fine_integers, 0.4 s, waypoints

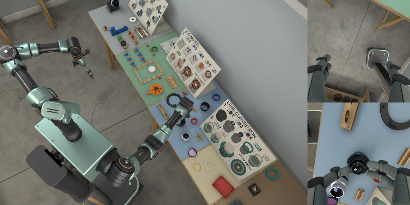R 618 -213 55, 0 0 -100, 100 4 0, 33, tips 0 -25 130, 12 25 131, -12 25 130. L 396 423 274, 0 0 -100, 0 -100 0, 126, tips 0 75 145, 12 -74 147, -12 -74 147. Base. Camera -9 -473 1535, 36 29 -88, 65 -76 1
61833,-21278,5515,21702,22700,-1,3315,0,-2549,12973,1152,2487,13089,-1151,2466,13045,39564,42342,27373,31403,2,-36,12610,0,7515,14544,1152,-7409,14653,-1151,-7409,14653,0,0,0

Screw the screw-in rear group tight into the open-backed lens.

61704,-21125,5515,9507,29937,-23,3393,0,-2546,12903,1151,2437,13127,-1151,2402,13083,39505,42372,27402,31408,1,-33,12610,0,7515,14544,1152,-7409,14653,-1151,-7409,14653,34,12,-3
